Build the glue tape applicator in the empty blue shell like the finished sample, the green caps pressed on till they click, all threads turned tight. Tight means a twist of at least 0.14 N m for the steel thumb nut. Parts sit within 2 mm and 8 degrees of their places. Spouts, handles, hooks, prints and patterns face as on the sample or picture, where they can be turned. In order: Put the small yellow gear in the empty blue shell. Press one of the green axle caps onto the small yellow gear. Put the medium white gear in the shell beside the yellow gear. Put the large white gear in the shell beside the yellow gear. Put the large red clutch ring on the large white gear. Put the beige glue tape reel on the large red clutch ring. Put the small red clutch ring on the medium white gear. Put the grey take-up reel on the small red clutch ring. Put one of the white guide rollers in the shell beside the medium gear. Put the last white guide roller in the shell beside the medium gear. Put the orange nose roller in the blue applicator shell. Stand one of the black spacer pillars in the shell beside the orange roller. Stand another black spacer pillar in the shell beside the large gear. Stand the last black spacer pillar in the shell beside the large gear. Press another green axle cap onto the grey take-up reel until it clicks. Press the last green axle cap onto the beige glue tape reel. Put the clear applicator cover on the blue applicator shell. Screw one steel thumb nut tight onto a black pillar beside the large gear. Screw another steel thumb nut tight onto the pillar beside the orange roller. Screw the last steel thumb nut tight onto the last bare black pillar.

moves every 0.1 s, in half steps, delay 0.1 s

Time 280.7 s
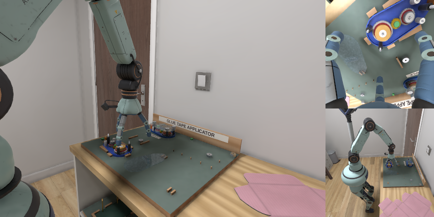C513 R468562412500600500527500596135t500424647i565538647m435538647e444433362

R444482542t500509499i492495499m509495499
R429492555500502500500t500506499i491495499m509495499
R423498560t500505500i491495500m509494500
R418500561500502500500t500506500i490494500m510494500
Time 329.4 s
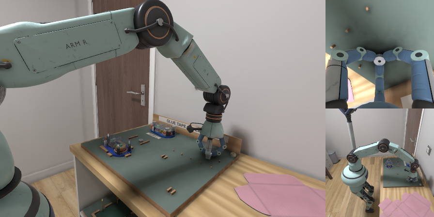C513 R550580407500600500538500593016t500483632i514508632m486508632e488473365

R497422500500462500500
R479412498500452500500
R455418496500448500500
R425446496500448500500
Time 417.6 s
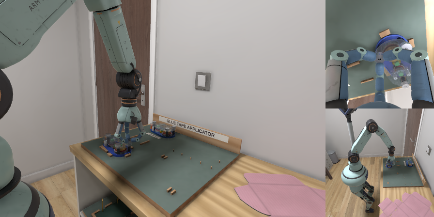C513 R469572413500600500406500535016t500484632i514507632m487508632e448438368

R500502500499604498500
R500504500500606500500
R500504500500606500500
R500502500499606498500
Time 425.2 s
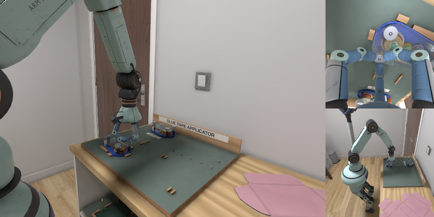C513 R469572413500600500451500587016t500484632i514507632m487508632e448438368

R498502501499606498500
R498504501500606500500
R500504500500604500500
R500502500499606498500
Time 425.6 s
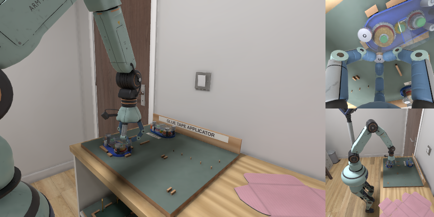C513 R469572413500600500527500596016t500484632i514507631m486507632e447438368

R500504500499606498500
R500504500500608497500
R500502500500606497500
R498502501500604500500
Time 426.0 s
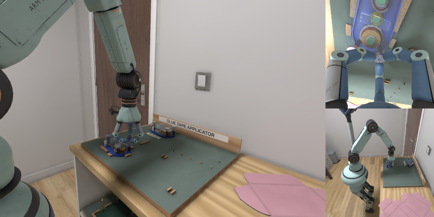C513 R469572413501600500588499547016t500484632i514507632m486507632e447438368

R498504501500604500500
R500504500500606500500
R500504500499604498500
R500504500499604498500
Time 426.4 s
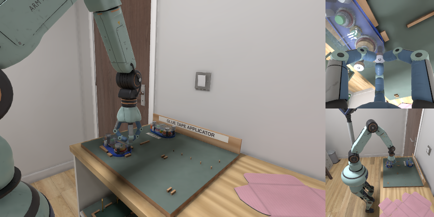C513 R469572412500600499595499470016t500484632i514508632m486508632e447438368

R500504500499604498500
R500504500502604499500
R498504501502608499500
R500502500499606498500
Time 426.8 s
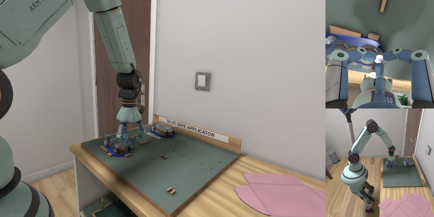C513 R469573412500600499546499411016t500484632i514508632m486508632e448438368

R500504500499598498500
R498504501500560500500
hold
hold
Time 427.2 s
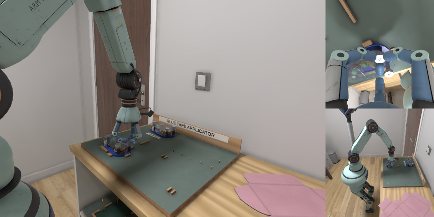C513 R469572412500600500481500402016t500484632i514508632m486508632e448438368

hold
R500500500500494500500t500501500i498499499m502499499
R500498500500486500500t500499500i499500500m501500500
R500500500500468500500t500498500i502501500m498501500
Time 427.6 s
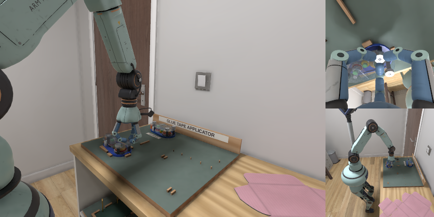C513 R469572412500600500482500402016t500484632i514508632m486508632e448438368

R500500500500448500500t500497500i503502500m497502500
R500500500500424500500i503501500
R500500500498404501500t500498500
R500500500498398501500m499501500
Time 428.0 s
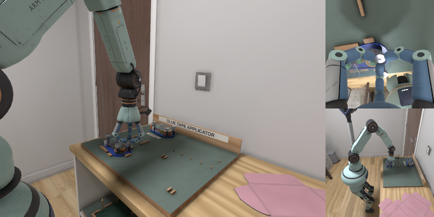C513 R469572412501600499529499404022t500481632i517509632m484509632e447438368

R501500502501394502500t500499500i501501500
R500500500501392502500
R500500500501396502500m499500500
R500500500501396502500
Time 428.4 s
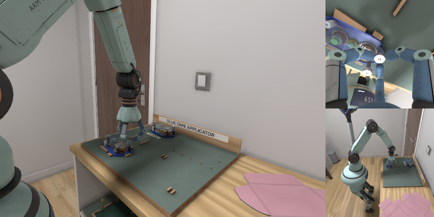C513 R469572413501600499588499453024t500480632i518510632m483510632e447438368

R500500500500394500500
R500500500500394500500
R500500500498394501500
R500500500498396501500
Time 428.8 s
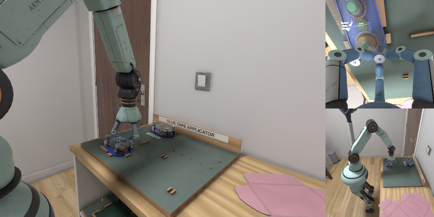C513 R469572413501600500598499521025t500480632i518510632m482510632e447438368

R500500500501394502500
R500500500501396502500
R500500500498394501500
R500500500498394501500
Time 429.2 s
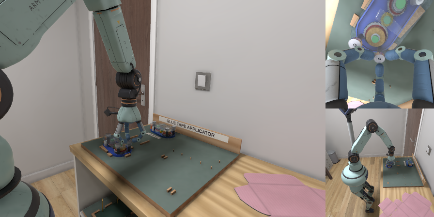C513 R469572413501600500545500589025t500480632i518510632m482510632e447438368

R500500500501396502500
R500500500501394502500
R500500500500394500500
R500500500500394500500
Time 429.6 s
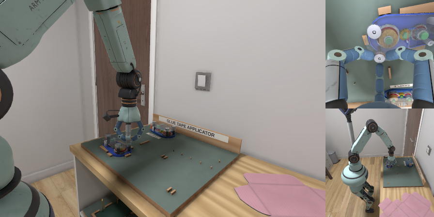C513 R469572413500600500467500595025t500480632i518510632m482510632e447438368

R500500500500396500500
R500500500498396501500
R500500500498394501500
R500502500501394502500
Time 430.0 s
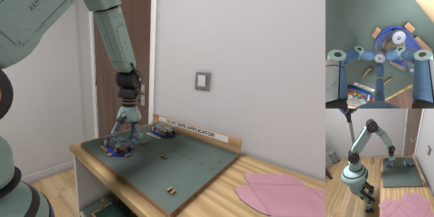C513 R469572413500600500415501553025t500480632i518510632m482510632e447438368

R500500500501394502500
R500500500500392500500
R500500500500394500500
R500500500500396503500
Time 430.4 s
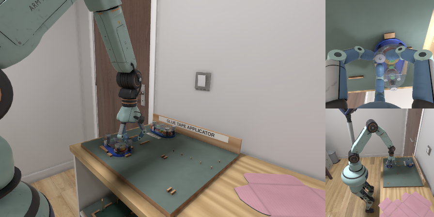C513 R469572413500600500406500465025t500480632i518510632m482510632e447438368

R500500500500404503500
R500500500500438500500
R500500500502478499500
hold
